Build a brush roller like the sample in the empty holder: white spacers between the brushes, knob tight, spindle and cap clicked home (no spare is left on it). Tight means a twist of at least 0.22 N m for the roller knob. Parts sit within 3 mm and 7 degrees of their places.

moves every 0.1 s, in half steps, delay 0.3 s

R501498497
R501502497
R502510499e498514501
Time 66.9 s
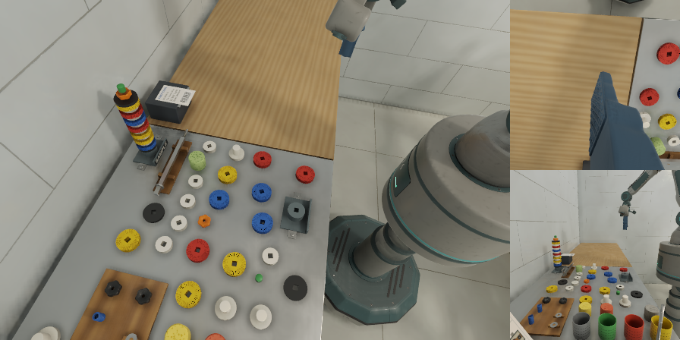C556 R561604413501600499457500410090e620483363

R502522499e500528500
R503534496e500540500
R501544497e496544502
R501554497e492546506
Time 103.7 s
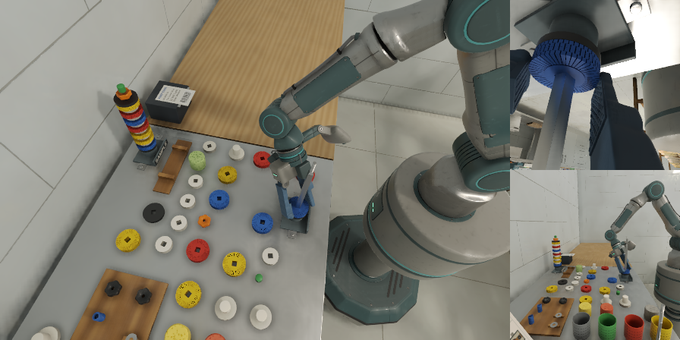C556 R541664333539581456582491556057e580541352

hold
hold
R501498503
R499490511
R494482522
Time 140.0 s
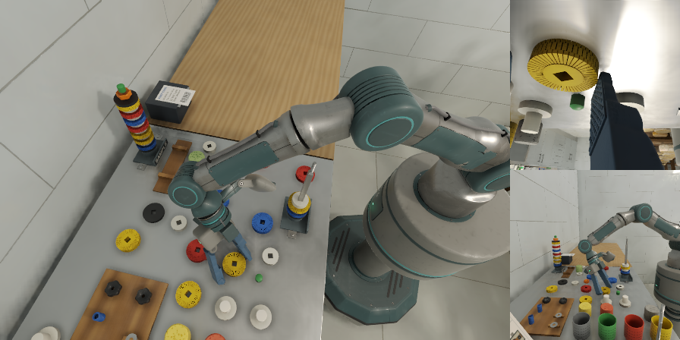C556 R499674299547581465570490571057e552575333

R503494500
R503484500
R503470503
R505448507
R508426512
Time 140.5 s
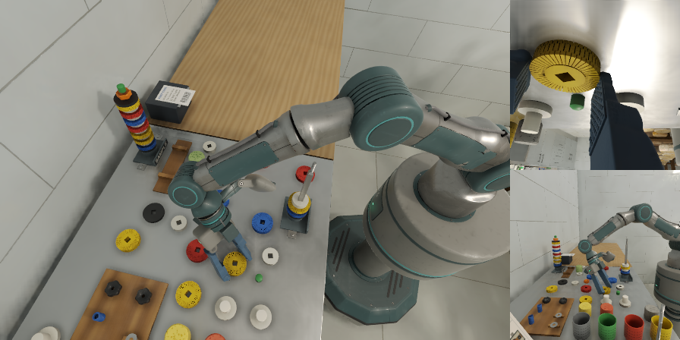C556 R499674299547581465570490571056e552574333

R519404524498498499500
R530392536498496496500
R540386546497496495500
R547386550495496496500
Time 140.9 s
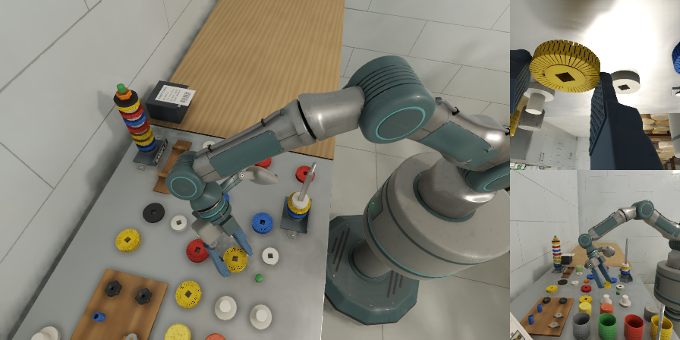C556 R500662301547581465570491571056e557566335

R552386553494496498500
R557386553494498500500
R559388551495498503500
R563392550493500505500
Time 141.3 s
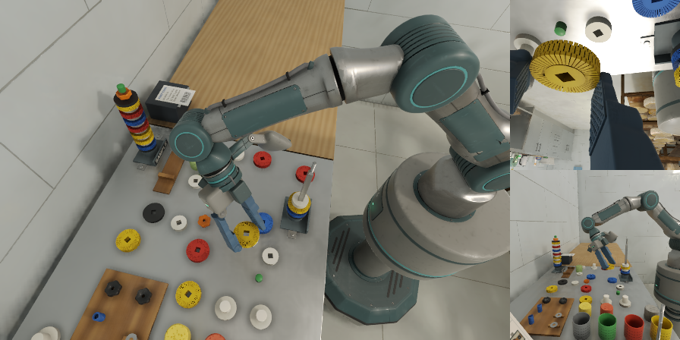C556 R508639311549579463568491573056e568552340

R566398549497504503500
R571404551501508501500
R573418546504510499500
R569436540507512498500
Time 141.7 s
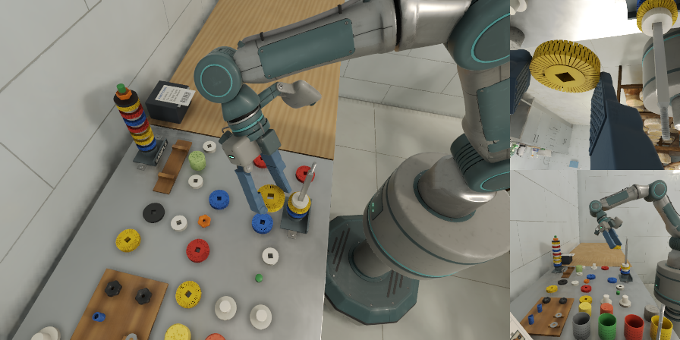C556 R519618320547579461568496573056e580541345

R560460535508510497500
R550478528507508495500
R532498517505506496500
R517508507
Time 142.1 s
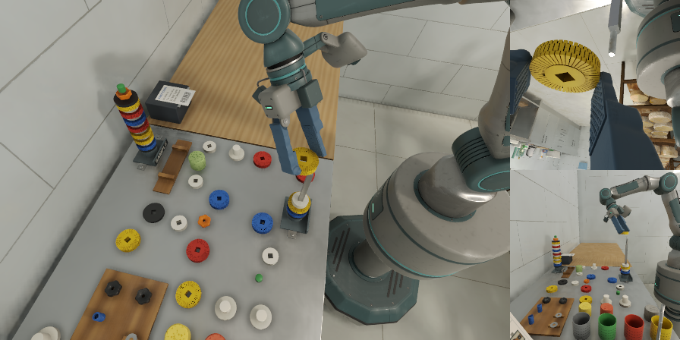C556 R533601329543580459574495567056e598530348

R508508503
hold
hold
hold
